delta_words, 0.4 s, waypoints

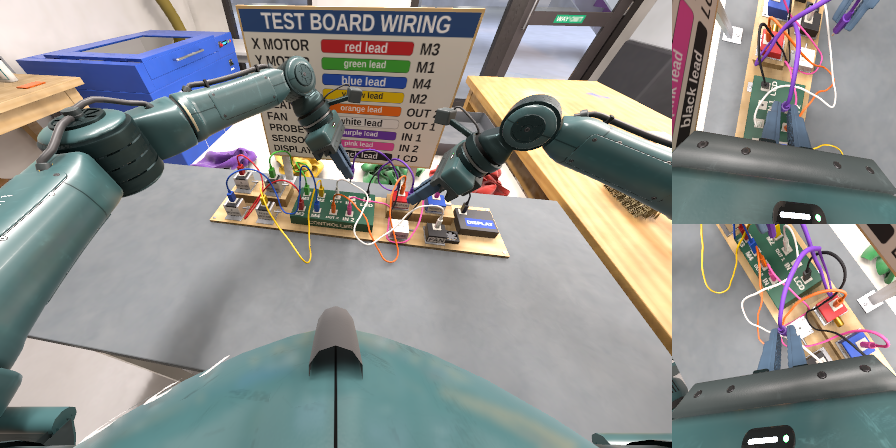R 165 311 370, -48 84 26, 50 1 87, 10. L 28 308 457, 50 86 -10, -19 0 -98, 11. Base. Head 0 47. Camera 464, 0 73 68, 100 0 0

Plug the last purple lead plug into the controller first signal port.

R right 5 down 50 away 26 tipaway 2 ccw 4 tipleft 3 close 10 L right 7 down 51 away 36 tipright 3 close 11 B500500500 E501500
